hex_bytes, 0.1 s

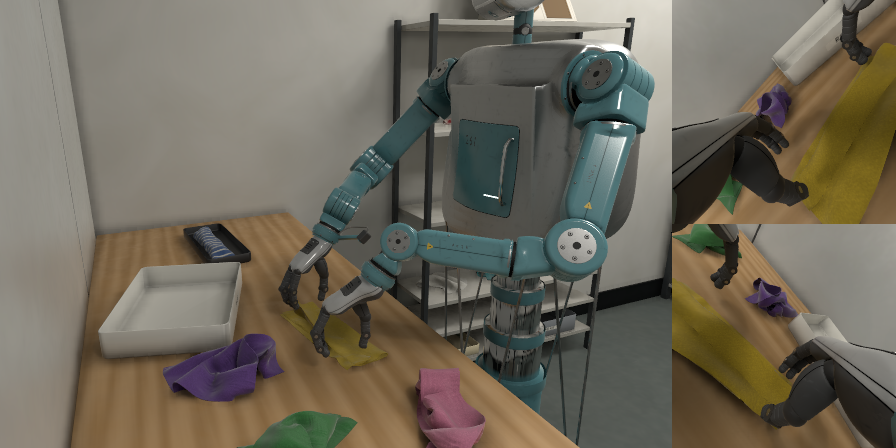R -72 491 1065, 0 100 1, -83 0 -56, 53, tips 15 13 124, 21 81 125, 4 81 125. L 5 491 863, 0 100 0, 97 0 24, 58, tips 15 -10 125, 21 -83 126, 4 -83 126. Base. Camera 532, -1 29 96, 100 2 0

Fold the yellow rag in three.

8028057F380181171E78880080C80080080080080080080080D8097EF8017FE8A66A28008008007F97F1800800800800800800800
